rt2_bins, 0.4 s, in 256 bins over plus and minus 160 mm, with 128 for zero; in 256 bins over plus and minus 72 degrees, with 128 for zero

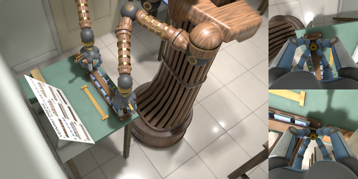R 516 -225 87, 0 0 -100, -40 -92 0, 35, tips 0 -27 179, 28 0 178, 0 27 179, -28 -1 179. L 473 169 88, 0 0 -100, 73 69 0, 38, tips 0 29 179, 29 0 179, 0 -28 179, -29 0 179. Camera 831 803 1383, -31 -47 -83, -88 48 6

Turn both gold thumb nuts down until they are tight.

0 128 128 128 128 128 120 222 128 132 128 125 128 128 128 124 128 132 129 127 128 128 128 128 128 120 221 128 123 128 124 128 128 128 132 128 132 128 128
